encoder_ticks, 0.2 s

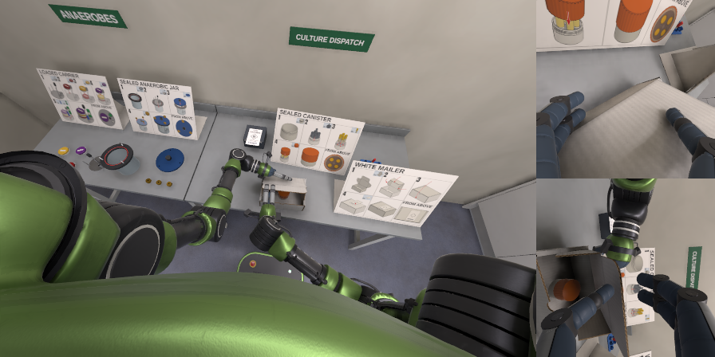R joints -65 -14 117 -27 -85 57, 390 60 1073, 94 11 -31, 31 3 95, 28, tips 0 -23 145, 12 22 147, -12 22 147. L joints 1 13 61 76 -93 44, 543 33 933, 24 -65 -72, -45 -73 51, 100, tips 0 59 146, 12 -58 147, -12 -58 147. Torso joints 803. Base. Camera 94 12 1789, 44 8 -89, 18 -98 0
1306,1883,3379,1742,1080,2694,28,0,-23,145,12,22,147,-12,22,147,2062,2195,2742,2909,986,2547,100,0,59,146,12,-58,147,-12,-58,147,803,0,0,2048

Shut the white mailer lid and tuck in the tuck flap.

1334,1891,3343,1751,1119,2677,19,0,-18,145,12,17,147,-12,17,147,2064,2191,2747,2909,985,2549,100,0,59,146,12,-58,147,-12,-58,147,803,0,0,2048
